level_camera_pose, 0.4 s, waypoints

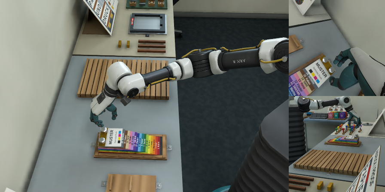R -148 892 688, 15 99 6, -92 16 -37, 38, tips 15 21 124, 24 73 126, 6 73 125, -10 40 66, -22 39 59. Base. Camera 1853, 0 74 68, 100 0 0
R463723422515599506408516463038t500500500i500500500m500500500r500500500l500500500 B500500500

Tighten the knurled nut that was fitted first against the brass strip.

R483712414533594513413535465037i500501500
